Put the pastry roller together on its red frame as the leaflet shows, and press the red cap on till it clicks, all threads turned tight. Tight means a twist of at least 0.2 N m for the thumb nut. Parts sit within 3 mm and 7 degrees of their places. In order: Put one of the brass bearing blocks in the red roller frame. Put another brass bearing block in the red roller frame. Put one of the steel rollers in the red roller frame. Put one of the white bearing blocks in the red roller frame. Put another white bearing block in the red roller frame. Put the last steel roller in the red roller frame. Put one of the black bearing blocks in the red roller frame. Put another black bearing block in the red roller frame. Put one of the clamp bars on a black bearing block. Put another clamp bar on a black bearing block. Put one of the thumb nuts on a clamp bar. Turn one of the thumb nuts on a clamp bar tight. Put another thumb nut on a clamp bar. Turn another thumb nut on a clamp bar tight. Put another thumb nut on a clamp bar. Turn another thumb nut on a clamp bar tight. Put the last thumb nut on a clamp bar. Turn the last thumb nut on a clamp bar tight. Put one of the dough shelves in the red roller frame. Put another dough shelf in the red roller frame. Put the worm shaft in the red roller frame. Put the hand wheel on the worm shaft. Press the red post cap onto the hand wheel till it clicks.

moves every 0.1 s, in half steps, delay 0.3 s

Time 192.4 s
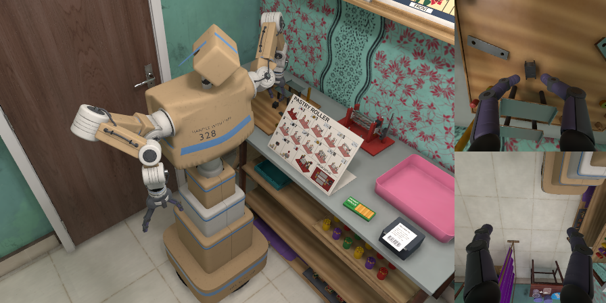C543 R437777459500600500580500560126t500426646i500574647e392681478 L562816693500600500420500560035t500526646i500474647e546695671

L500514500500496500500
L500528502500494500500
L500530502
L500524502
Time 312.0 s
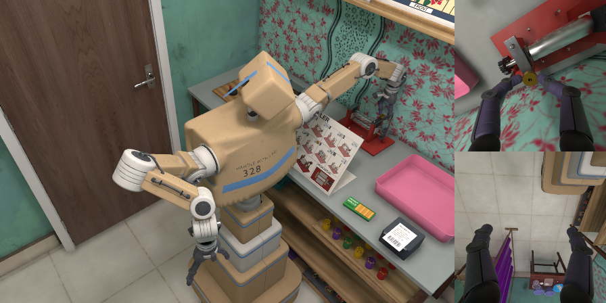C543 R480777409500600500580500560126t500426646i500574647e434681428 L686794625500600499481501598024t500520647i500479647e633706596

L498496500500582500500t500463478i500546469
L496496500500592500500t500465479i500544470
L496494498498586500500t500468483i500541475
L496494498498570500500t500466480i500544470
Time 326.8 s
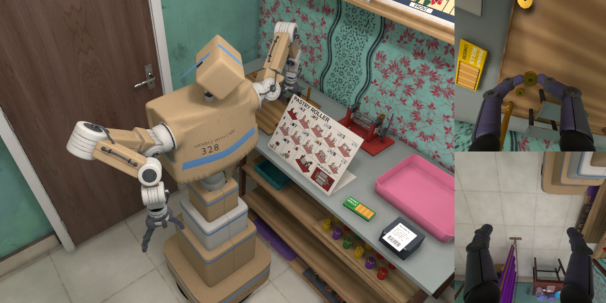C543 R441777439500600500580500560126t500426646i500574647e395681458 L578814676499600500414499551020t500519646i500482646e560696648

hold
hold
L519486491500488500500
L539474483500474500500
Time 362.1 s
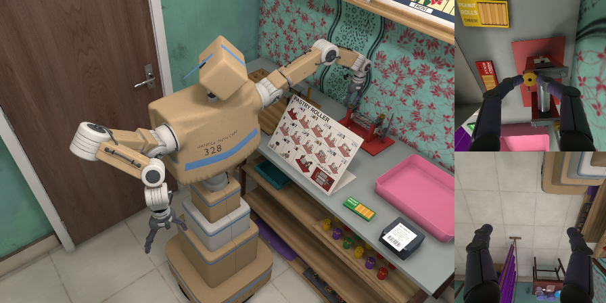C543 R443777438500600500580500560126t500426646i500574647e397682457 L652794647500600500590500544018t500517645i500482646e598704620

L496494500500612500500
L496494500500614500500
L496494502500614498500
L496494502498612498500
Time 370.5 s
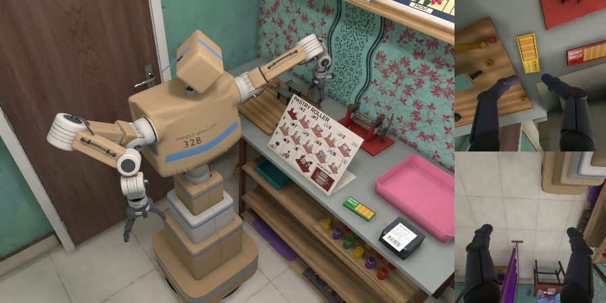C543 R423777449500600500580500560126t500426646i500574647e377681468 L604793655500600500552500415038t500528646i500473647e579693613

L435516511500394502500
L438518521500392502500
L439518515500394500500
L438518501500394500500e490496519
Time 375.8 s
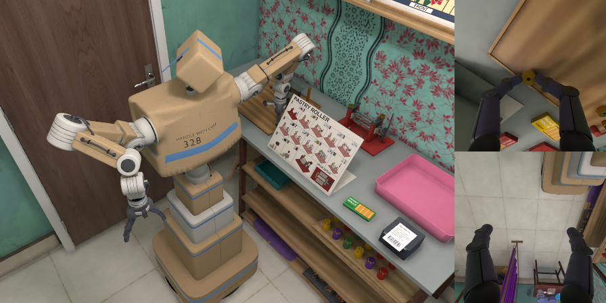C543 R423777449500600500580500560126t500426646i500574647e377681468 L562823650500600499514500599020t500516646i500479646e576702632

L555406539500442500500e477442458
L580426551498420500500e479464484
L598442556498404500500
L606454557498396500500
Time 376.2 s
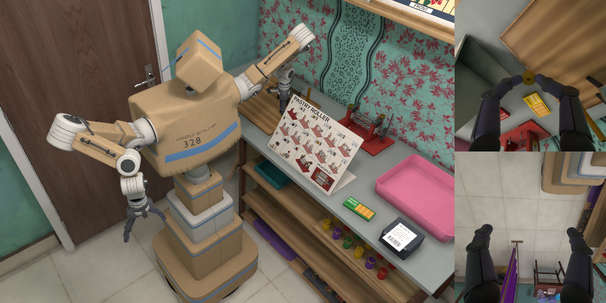C543 R423777449500600500580500560126t500426646i500574647e377681468 L567804653500600500495500600020t500516646i500479646e572689624

L605462545500396498500
L593468514500404498500
L582468485500408498500
L563470465502420498500
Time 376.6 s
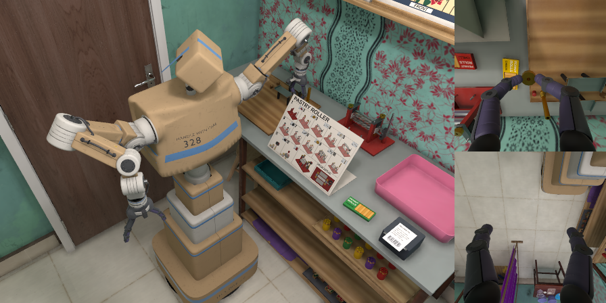C543 R423777449500600500580500560126t500426646i500574647e377681468 L590792665500600499426501567020t500516646i500479646e567684626

L551474462502430498500e501494484
L540480479500448498500
L530486499500466498500
L516492505500482498500
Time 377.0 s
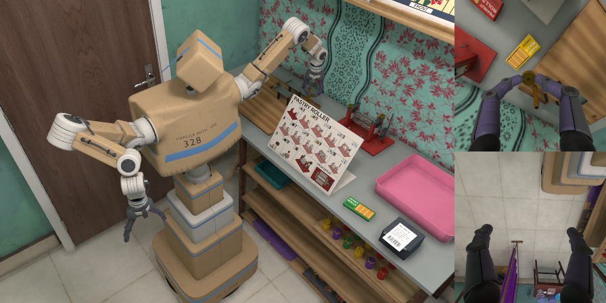C543 R423777449500600500580500560126t500426646i500574647e377681468 L606786659501600501401501511020t500516646i500479646e566683626

hold
hold
hold
hold
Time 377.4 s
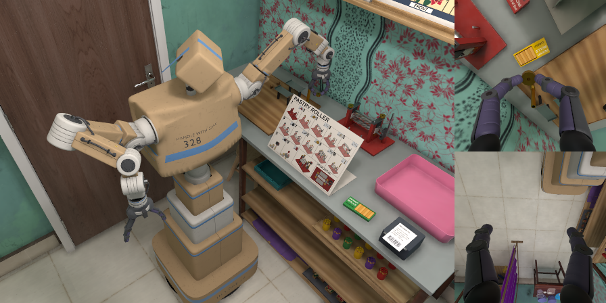C543 R423777449500600500580500560126t500426646i500574647e377681468 L610785659501600501400501495020t500516646i500479646e567684627

L498498502
B502502500
B510507500
B521515499
B531522499
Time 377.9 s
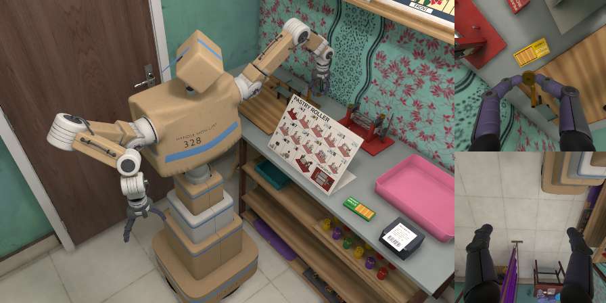C543 R423777449500600500580500560126t500426646i500574647e377681468 L610785659501600501400501495020t500516646i500479646e567684627

L506500499500500502500 B539527499
L506500498 B541528499
B541529499
L494496502 B537526499
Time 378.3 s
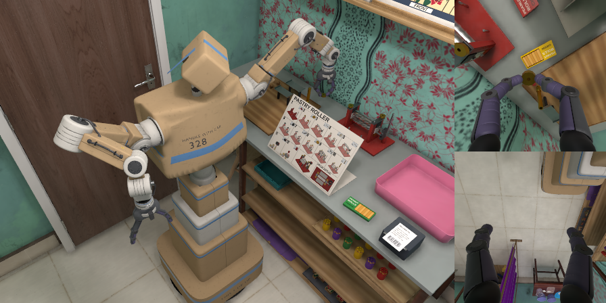C543 R434777445500600500580500560126t500426646i500574647e391681463 L622785655502600501400502495020t500516646i500479646e582684622

B530521499
B521514499
hold
hold
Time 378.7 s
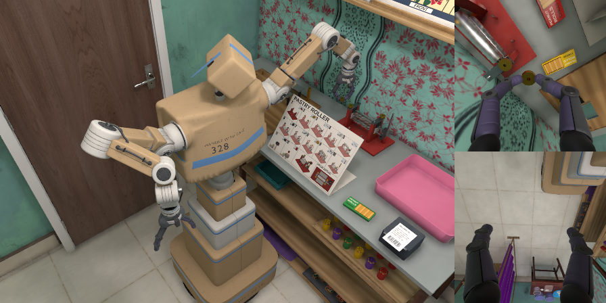C543 R452777440499600500580500560126t500426646i500574647e406681459 L641785649501600501400501496020t500516646i500479646e596684617

hold
hold
hold
hold
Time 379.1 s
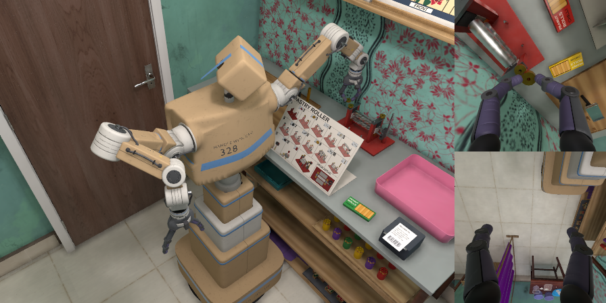C543 R457777438500600500580500560126t500426646i500574647e411682457 L646784647501600501400501496020t500516646i500479646e602684615

hold
Lt500487494i500518494
hold
hold
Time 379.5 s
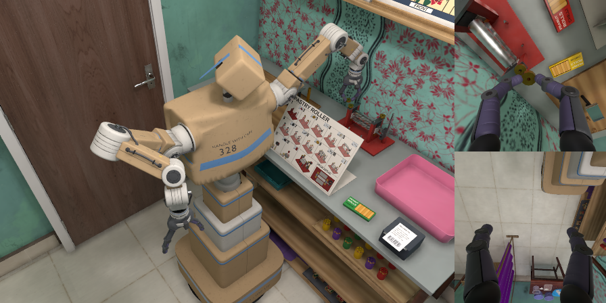C543 R458777438500600500580500560126t500426646i500574647e412681457 L647785647501600501400501496020t500516646i500479646e603684615

L515496509500484500500
L535494519500464500500e506524527
L554492528500448500500e509540539
L566494533500438498500e521558538
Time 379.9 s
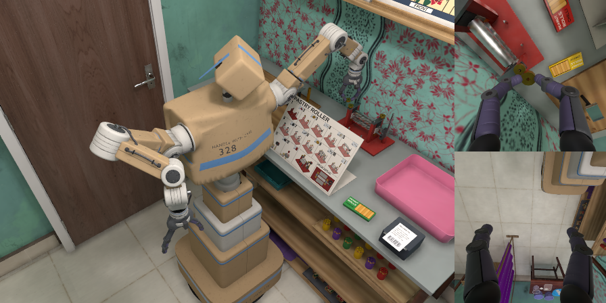C543 R457777438500600500580500560126t500426646i500574647e411681457 L646785647501600501400501494019t500515645i500479646e603685616

L558498529500442498500e528564524
L544502521500454498500e529560512
L525510512502472498500
L510516507502488500500
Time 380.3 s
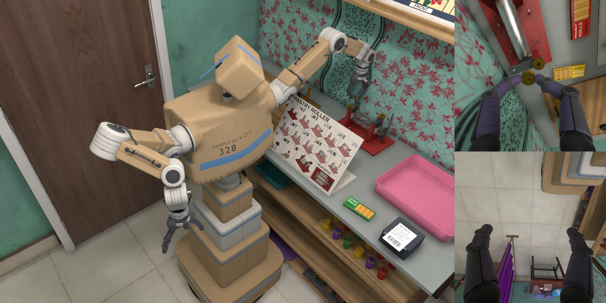C543 R457777438500600500580500560126t500426646i500574647e411681457 L657784652500600500408501462019t500515645i500479646e605693622

L500514502
L498510500500500498500
L498508500
L498504502
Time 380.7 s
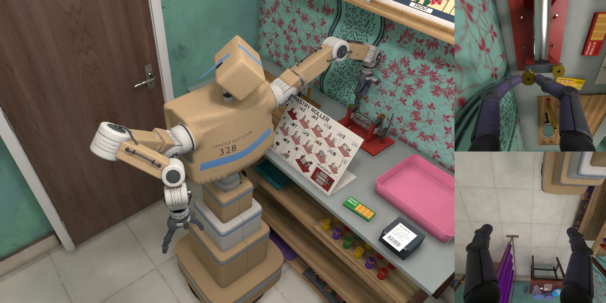C543 R457777438500600500580500560126t500426646i500574647e411681457 L664787655500600501419500441019t500515645i500479646e610703624

hold
L496498500t500489495i500520493
hold
hold
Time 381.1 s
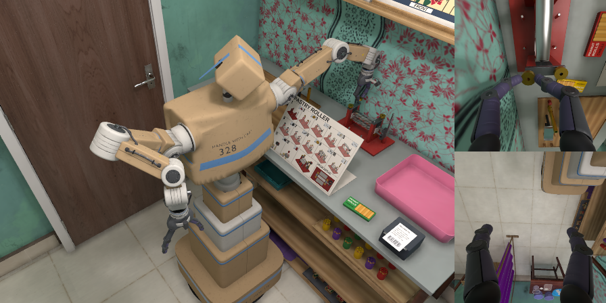C543 R457777438500600500580500560126t500426646i500574647e411681457 L664789655501600501419501441019t500515645i500479646e610704624

hold
hold
L494498500502500498500e498500504
L490502497504500496500e491494509
L490508497504500496500e491498509
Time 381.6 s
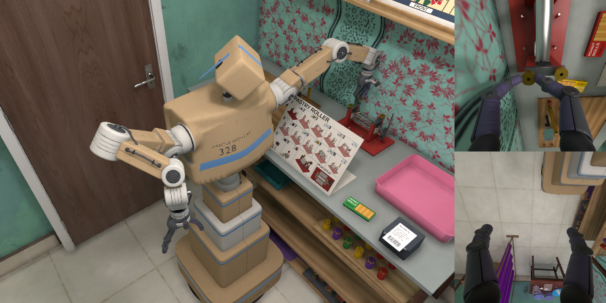C543 R457777438500600500580500560126t500426646i500574647e411681457 L664790655501600501419501441020t500515645i500479646e610704624

L494512500
L496512500
L496508500
hold
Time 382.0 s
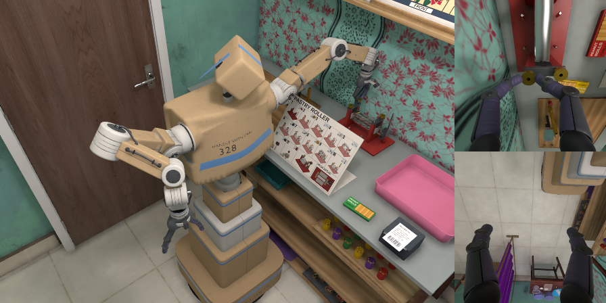C543 R457777438500600500580500560126t500426646i500574647e411681457 L663791655503600503419504441020t500515645i500479646e609703626

hold
hold
L496500502500534500500t500486494i500525490e497506508
L496500504500568500500t500476487i500539479
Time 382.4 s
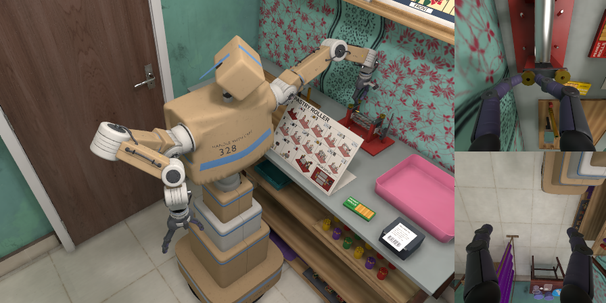C543 R457777438500600500580500560126t500426646i500574647e411682457 L663793655503600503419504441019t500515645i500479647e609705626

L496500504500594500500t500469481i500547469
L496500504500608500500i500547469
L496498504500616500500t500469481
L498498504500618500500
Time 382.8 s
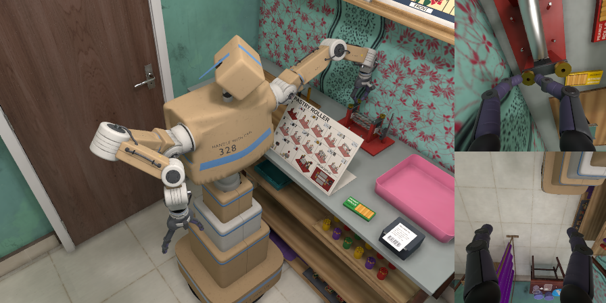C543 R457777438500600500580500560126t500426646i500574647e411681457 L663793655504600502405505470018t500514645i500480646e608705627

L498498504500614502500
L500498504500616502500
L500498502500616500500
L500498502498612500500
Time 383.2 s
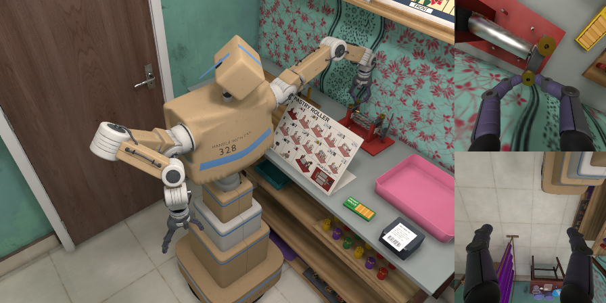C543 R457777438500600500580500560126t500426646i500574647e411681457 L663793656504600498420504560018t500514644i500480646e609704626

L500498500498616500500
L500498500500614500500
L500498498500614500500e510528499
L500498498500612500500
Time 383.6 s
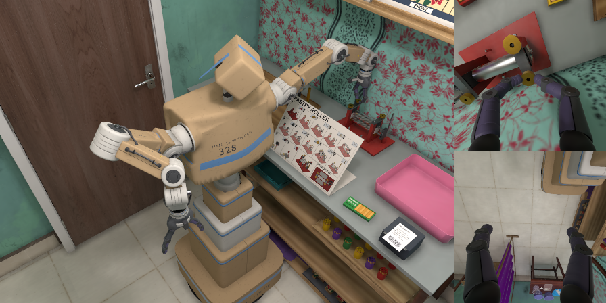C543 R457777438500600500580500560126t500426646i500574647e411681457 L664793656500600495494505600018t500514644i500480646e610708626

L500498498500614498500
L498498496498616498500e503532508
L498498496498614500500
L498498496500612500500
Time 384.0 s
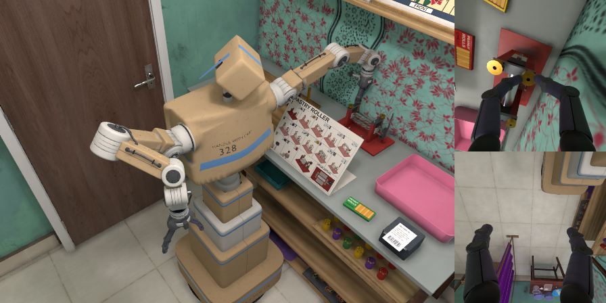C543 R457777438500600500580500560126t500426646i500574647e411682457 L665793656497600497563504578018t500514644i500480646e612712626

L496498496500602500500
L496498496498582500500
L496498498498546500500
L496496500498516500500
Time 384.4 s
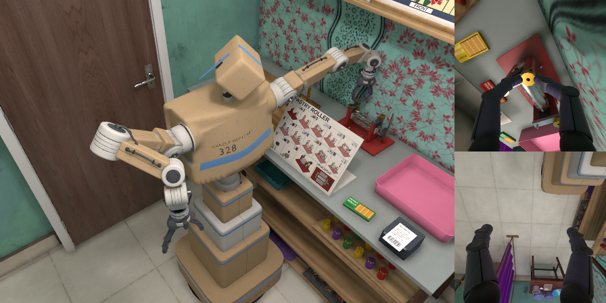C543 R457777438500600500580500560126t500426646i500574647e411681457 L665793655495600500600505496018t500514644i500480646e613719627

hold
L496498500
Lt500476488i500538480
L496498500500496498500t500492497i500515496
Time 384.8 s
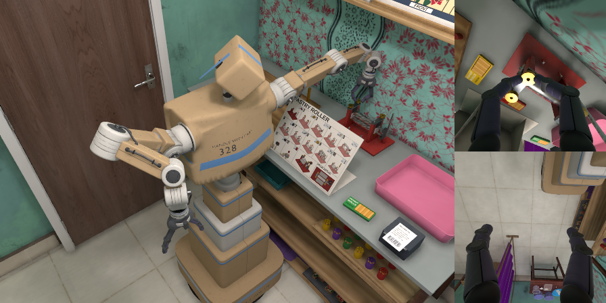C543 R457777438500600500580500560126t500426646i500574647e411681457 L665793655495600501597505475018t500514644i500480646e613721628

L496498500500494498500t500501500i500499500
L496498500500492500500t500503500i500497500
L498498500500488500500t500503500i500496500
L498498502500464500500
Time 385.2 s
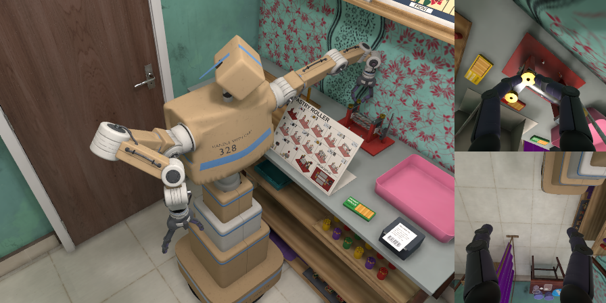C543 R457777438500600500580500560126t500426646i500574647e411681457 L665793655496600501597504476019t500515645i500479646e613721628

L496496504500436500500i500499500
L496494504500412498500t500504500i500501500
L496494504500398498500t500504501i500501500
L496494502500392500500
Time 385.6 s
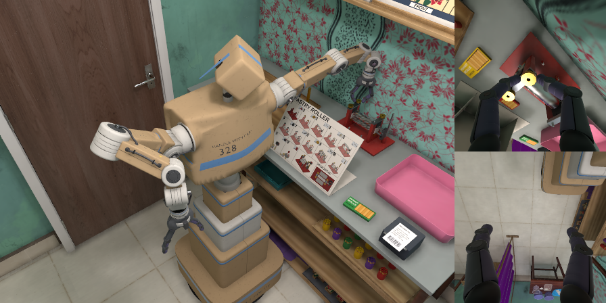C543 R457777438500600500580500560126t500426646i500574647e411681457 L665794655495600500600505495027t500519645i500476647e613720628

L494496502500394500500t500502501
L494498502502392500500t500502500
L496496502502390500500
L496494502500392500500t500501500
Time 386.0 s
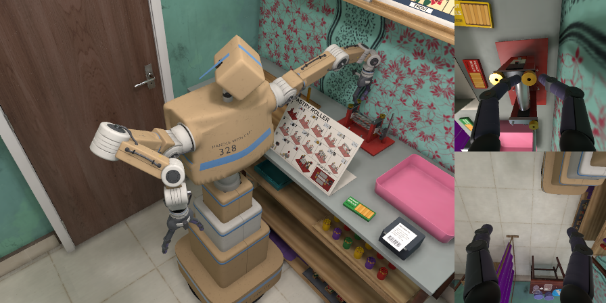C543 R457777438500600500580500560126t500426646i500574647e411681457 L664793656497600496577505564030t500523646i500476646e612714626

L494496500500394500500
L494496500502396500500
L496496500502392500500
L496496498500392500500
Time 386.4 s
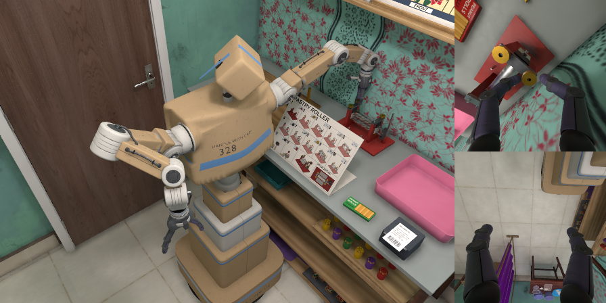C543 R457777438500600500580500560126t500426646i500574647e411681457 L664793656500600495506505600031t500524646i500476646e611709626

L496496498500394500500
L496496500500392500500e498492498
L496496500500394500500
L496496500500392500500
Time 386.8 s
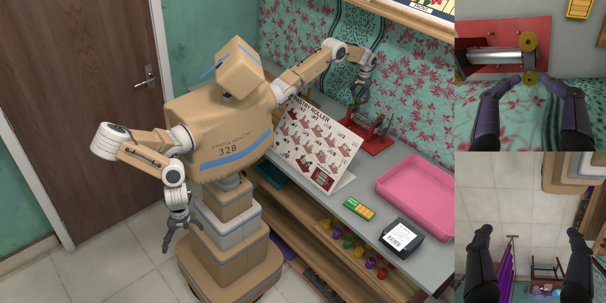C543 R457777438500600500580500560126t500426646i500574647e411681457 L664793656503600497432505574031t500524646i500476646e609705626

L498496498500394500500
L498498500500392500500
L500496500500394500500
L498496500500406500500
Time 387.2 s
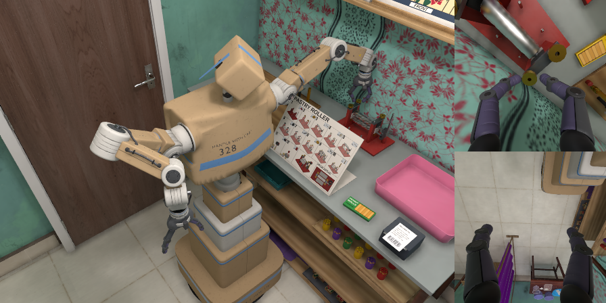C543 R457777438500600500580500560126t500426646i500574647e411681457 L664793655504600500400504503031t500524646i500476646e608704627

L498496500502422500500e514532497
L496498500500456500500
hold
hold
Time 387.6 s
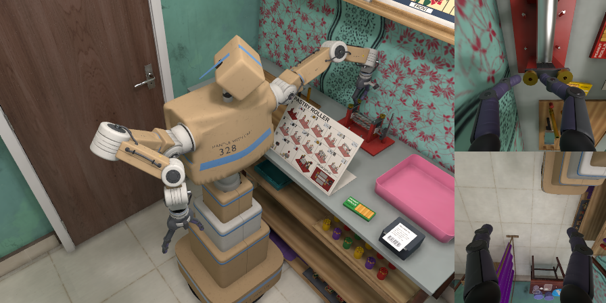C543 R457777438500600500580500560126t500426646i500574647e411681457 L664793655503600504428505431031t500524646i500476646e610709627

hold
L496496500500500500500
hold
Lt500495500i500505500
L496496500500504500500
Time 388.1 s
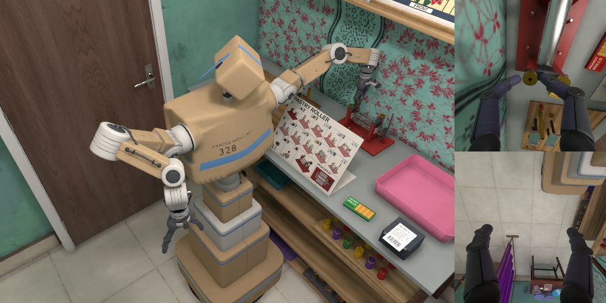C543 R457777438500600500580500560126t500426646i500574647e411681457 L664793655503600503433504426031t500524646i500476646e611710627

L496496500500522500500t500495500i500505500
L496496502500548500500t500497499i500506498
L498496502500574500500t500485494i500523490
L498496500500594500500t500475487i500537479
L496496500500606500500t500474486i500537478
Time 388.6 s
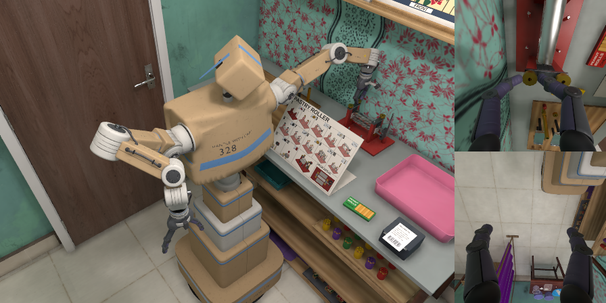C543 R457777438500600500580500560126t500426646i500574647e411681457 L664793655503600503421504438023t500519646i500480647e610709627

L496496500500608498500t500474487i500537479
L496496500500608498500
L498494500500608500500t500474487i500538478
L498494500500606500500
